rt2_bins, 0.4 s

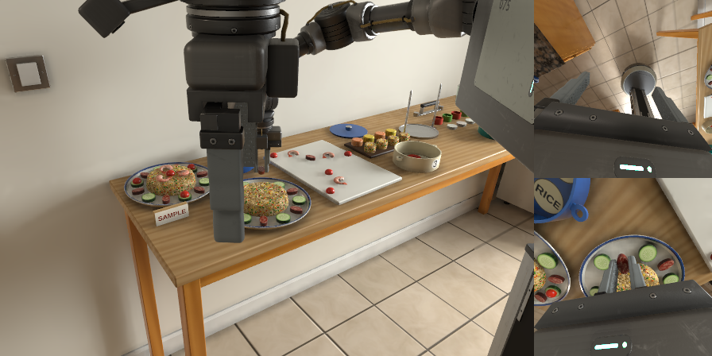R 543 -418 68, 0 0 -100, -100 -10 0, 19. L 514 369 441, 0 0 -100, 0 -100 0, 110. Camera 477 669 604, 4 -89 -46, -100 -5 1

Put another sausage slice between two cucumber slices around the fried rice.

0 128 127 109 128 128 126 214 128 128 128 128 128 128 0
